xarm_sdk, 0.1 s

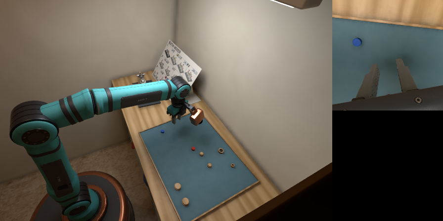R 675 -142 98, 0 1 -100, 100 5 0, 32. Camera 214 -563 825, 46 51 -73, 74 -67 0
arm.set_servo_cartesian([675.5, -142.1, 97.6, -180.0, -0.4, 93.0])
arm.set_gripper_position(245)

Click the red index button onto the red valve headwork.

arm.set_servo_cartesian([665.9, -207.5, 85.8, -179.9, 0.0, 98.5])
